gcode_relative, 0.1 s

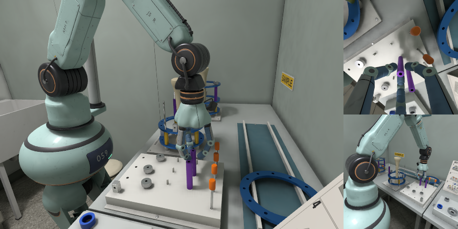R 470 -85 73, 0 0 -100, 50 -87 0, 21, tips 0 -17 147, 16 9 147, -16 10 147. Base. Camera 560 -535 349, -29 90 -33, 96 29 -6

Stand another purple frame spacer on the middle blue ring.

G91 G1 X0.0 Y0.0 Z0.0 A0.0 B0.0 C0.0 S11.7
M100 (thumb) 0.0 1.4 -0.5
M100 (index) -1.9 -1.2 -0.7
M100 (middle) 1.6 -0.8 -0.7
